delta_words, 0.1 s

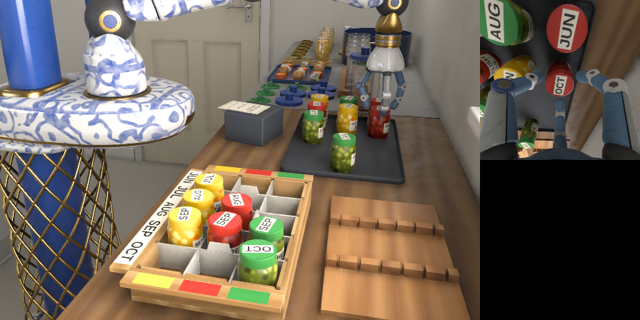R 356 342 1157, 2 100 0, 79 -1 -61, 58, tips 0 -37 147, 32 19 146, -32 19 147. Base. Camera 427, 0 39 92, 100 0 0

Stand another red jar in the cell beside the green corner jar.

R down 13 near 1 open 1i500500500m500500500 B500500500
